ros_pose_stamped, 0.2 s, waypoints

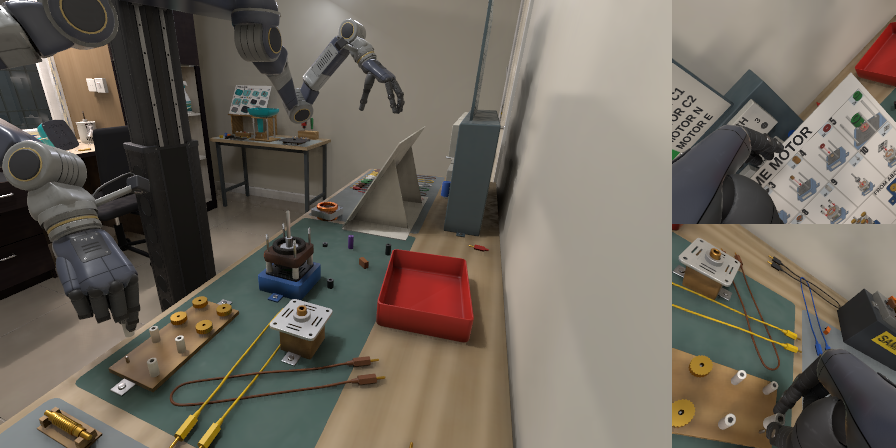R 379 -355 878, -1 0 -100, 100 -6 -1, 1, tips 15 34 124, 16 56 126, 7 45 63, -10 42 56, -22 42 51. L 331 447 1134, 0 0 -100, -100 0 0, 96, tips 15 12 123, 21 -106 124, 4 -106 125, -13 -107 122, -28 -104 102. Base. Camera 855 -502 1202, -53 75 -39, 81 59 2
right_pose: {position: {x: 0.3785, y: -0.3552, z: 0.8784}, orientation: {x: -0.729, y: -0.684, z: 0.001, w: 0.003}}
right_gripper: {position: 0.0012}
right_thumb: {thumb_x: 0.0151, thumb_y: 0.0340, thumb_z: 0.1244}
right_index: {index_x: 0.0163, index_y: 0.0556, index_z: 0.1256}
right_middle: {middle_x: 0.0065, middle_y: 0.0448, middle_z: 0.0631}
right_ring: {ring_x: -0.0100, ring_y: 0.0420, ring_z: 0.0562}
right_little: {little_x: -0.0219, little_y: 0.0421, little_z: 0.0506}
left_pose: {position: {x: 0.3306, y: 0.4470, z: 1.1340}, orientation: {x: 0.707, y: -0.707, z: 0.000, w: 0.001}}
left_gripper: {position: 0.0960}
left_thumb: {thumb_x: 0.0150, thumb_y: 0.0120, thumb_z: 0.1231}
left_index: {index_x: 0.0211, index_y: -0.1057, index_z: 0.1242}
left_middle: {middle_x: 0.0040, middle_y: -0.1062, middle_z: 0.1253}
left_ring: {ring_x: -0.0125, ring_y: -0.1069, ring_z: 0.1215}
left_little: {little_x: -0.0281, little_y: -0.1044, little_z: 0.1022}
base: {forward: 0.0000, left: 0.0000, turn_left: 0.000}

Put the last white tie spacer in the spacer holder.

right_pose: {position: {x: 0.3776, y: -0.3673, z: 0.8729}, orientation: {x: -0.730, y: -0.684, z: 0.001, w: 0.002}}
right_gripper: {position: 0.0000}
right_thumb: {thumb_x: 0.0169, thumb_y: 0.0463, thumb_z: 0.1207}
right_index: {index_x: 0.0178, index_y: 0.0438, index_z: 0.1219}
right_middle: {middle_x: 0.0065, middle_y: 0.0448, middle_z: 0.0629}
right_ring: {ring_x: -0.0101, ring_y: 0.0426, ring_z: 0.0557}
right_little: {little_x: -0.0214, little_y: 0.0417, little_z: 0.0508}
left_pose: {position: {x: 0.3310, y: 0.4471, z: 1.1338}, orientation: {x: 0.707, y: -0.707, z: -0.001, w: 0.001}}
base: {forward: 0.0001, left: -0.0001, turn_left: 0.000}
